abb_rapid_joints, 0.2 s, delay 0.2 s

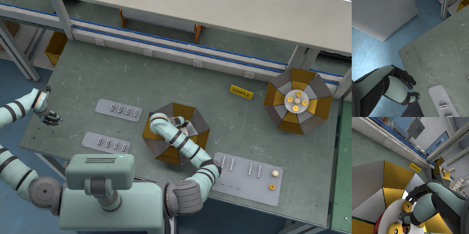R joints 31 27 -38 106 75 -162 171, 440 -210 110, 0 0 -100, 49 -87 0, 29, tips 13 18 104, 20 59 105, 5 59 105. L joints 96 80 -111 104 -97 78 -70, 429 321 217, -1 -60 -80, 15 -80 59, 16, tips 13 -25 105, 20 -54 105, 6 -54 106. Torso joints 335. Base. Camera -234 -222 1718, 41 1 -91, 0 -100 -1
T_ROB_R: MoveAbsJ [30.7,27.0,-38.3,105.8,74.7,-162.3,171.1], vmax, fine, tool0;
T_ROB_R: g_MoveTo 28.7;
T_ROB_R: Set_thumb [12.6,17.7,104.4];
T_ROB_R: Set_index [20.0,59.3,105.0];
T_ROB_R: Set_middle [4.6,58.7,104.5];
T_ROB_L: MoveAbsJ [96.0,79.8,-110.9,104.2,-97.0,78.2,-70.3], vmax, fine, tool0;
T_ROB_L: g_MoveTo 16.5;
T_ROB_L: Set_thumb [12.6,-24.9,104.7];
T_ROB_L: Set_index [20.3,-53.9,105.4];
T_ROB_L: Set_middle [5.6,-54.1,105.7];
Set_torso [335.4];
Set_base [0.0,0.0,0.0];

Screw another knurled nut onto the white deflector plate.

T_ROB_R: MoveAbsJ [35.7,46.6,-52.3,115.8,55.8,-116.0,128.9], vmax, fine, tool0;
T_ROB_R: g_MoveTo 29.0;
T_ROB_R: Set_thumb [12.6,18.0,104.4];
T_ROB_R: Set_index [20.0,59.5,105.0];
T_ROB_R: Set_middle [5.5,59.6,105.5];
T_ROB_L: MoveAbsJ [96.0,79.8,-110.9,104.3,-97.1,78.2,-70.3], vmax, fine, tool0;
T_ROB_L: g_MoveTo 16.7;
T_ROB_L: Set_thumb [12.7,-24.7,104.7];
T_ROB_L: Set_index [20.2,-53.1,105.4];
T_ROB_L: Set_middle [5.5,-53.7,105.7];
Set_base [0.0,0.1,0.0];
